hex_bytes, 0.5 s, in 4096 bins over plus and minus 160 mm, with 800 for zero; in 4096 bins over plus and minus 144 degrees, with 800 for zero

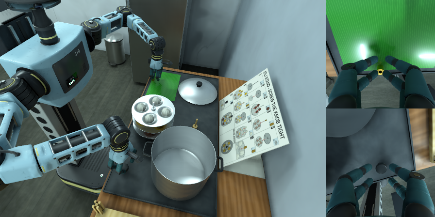R -117 690 331, 0 100 0, -51 0 -86, 35, tips 19 -26 131, 19 26 131, -19 26 131, -19 -26 131. L -5 718 912, 0 100 0, -27 0 -96, 13, tips 19 17 129, 19 -13 127, -19 -13 128, -19 12 128. Base. Camera 1556, 4 74 67, 100 -5 0

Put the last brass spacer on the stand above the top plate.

7FF80E801800800800AEB8008008008008008008008008008008008007FB806835800800800C098008C384A8006CF87F800667898800956888800800800
